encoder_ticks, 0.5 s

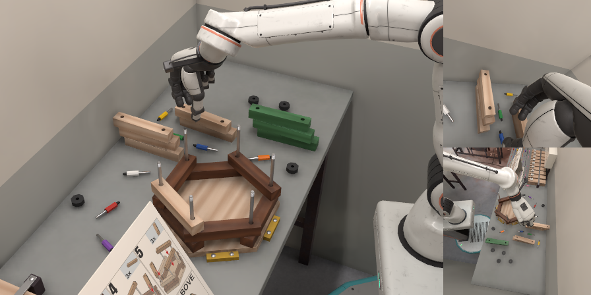R joints 8 11 96 -50 61 47, 658 -169 176, 0 1 -100, 57 -82 -1, 45, tips 21 33 177, 34 99 178, 9 100 178, -14 57 94, -31 55 85. Torso joints 404. Base. Camera 424 879 969, 11 -75 -65, -99 -15 0
2143,2168,3137,1481,2737,2585,45,21,33,177,34,99,178,9,100,178,-14,57,94,-31,55,85,404,0,0,2048

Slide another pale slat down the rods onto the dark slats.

2198,2423,2874,1305,3080,2856,45,21,32,177,34,99,178,9,100,178,-14,57,94,-30,56,84,404,0,0,2048
